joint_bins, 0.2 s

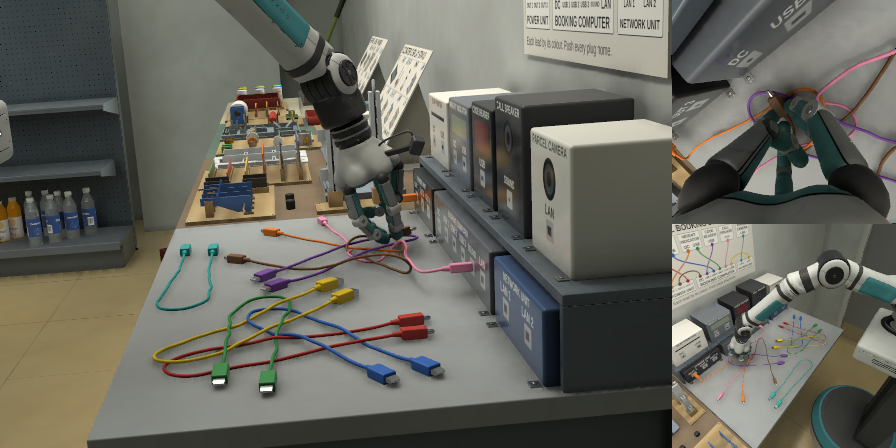R joints -36 63 71 -20 32 -130, 673 384 34, 33 1 -94, -94 -3 -33, 30, tips 0 28 100, 12 -3 148, 12 16 147, -12 17 147, -12 -4 149. Torso joints 710. Base. Camera 522 -1011 379, 4 97 -23, 100 -6 -7

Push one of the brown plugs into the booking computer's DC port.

130 130 129 110 116 138 48 128 128 128 128 128 128 128 128 128 128 128 128 128 128 128 128 128 128 128
